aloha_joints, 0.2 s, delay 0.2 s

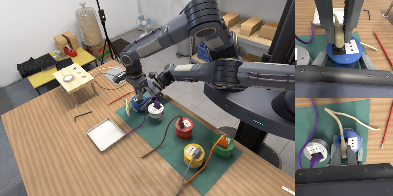R joints -25 56 -83 102 49 59 117, 408 -405 97, -2 0 -100, -8 -100 0, 14. L joints -57 104 38 45 56 -69 109, 409 -418 34, 84 -24 -48, -27 -96 0, 69. Torso joints 496. Camera 800 153 709, -45 -58 -68, -72 69 -11
[-0.989, 1.822, 0.661, 0.791, 0.975, -1.196, 1.896, 0.63, -0.436, 0.972, -1.451, 1.780, 0.847, 1.035, 2.036, 0.13, 0.496]

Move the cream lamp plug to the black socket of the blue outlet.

[-0.989, 1.822, 0.664, 0.790, 0.982, -1.196, 1.890, 0.54, -0.422, 0.982, -1.432, 1.779, 0.861, 1.021, 2.032, 0.00, 0.496]
